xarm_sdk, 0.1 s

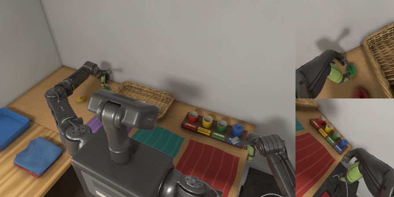R 397 -339 140, 0 0 -100, 96 29 0, 43, tips 15 18 124, 24 76 126, 6 76 125, -10 40 66, -22 39 59. L 579 567 50, 0 0 -100, -96 -29 0, 32, tips 15 -24 124, 24 -71 125, 6 -70 125, -10 -40 66, -22 -39 60. Base. Camera -290 -307 971, 63 41 -66, 51 -86 -5
right.set_servo_cartesian([396.7, -339.5, 140.2, 179.7, -0.1, 106.6])
right.set_gripper_position(381)
right.move_thumb(14.7, 17.8, 124.3)
right.move_index(23.9, 75.8, 125.6)
right.move_middle(5.9, 75.8, 125.5)
right.move_ring(-9.6, 40.2, 66.2)
right.move_little(-21.5, 39.0, 59.4)
left.set_servo_cartesian([579.0, 567.1, 49.7, 180.0, 0.1, -73.1])
left.set_gripper_position(281)
left.move_thumb(15.4, -23.8, 124.0)
left.move_index(23.8, -70.7, 124.9)
left.move_middle(6.5, -70.4, 125.3)
left.move_ring(-9.7, -40.2, 66.1)
left.move_little(-21.5, -39.2, 59.7)
base.move(0.0, 0.0, 0.0)

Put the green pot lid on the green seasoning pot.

right.set_servo_cartesian([396.6, -339.5, 140.2, 179.7, -0.1, 106.6])
right.set_gripper_position(384)
right.move_thumb(14.8, 16.9, 124.3)
right.move_index(23.8, 76.2, 125.6)
right.move_middle(5.8, 75.0, 125.4)
right.move_ring(-9.6, 40.1, 66.2)
right.move_little(-21.4, 39.1, 59.4)
left.set_servo_cartesian([579.8, 567.2, 44.3, 180.0, 0.0, -73.2])
left.move_thumb(15.4, -23.5, 124.0)
left.move_index(23.7, -70.2, 125.4)
left.move_middle(6.5, -70.3, 125.3)
left.move_ring(-9.8, -40.4, 66.8)
left.move_little(-21.4, -39.2, 59.7)
base.move(-0.1, -0.1, 0.0)
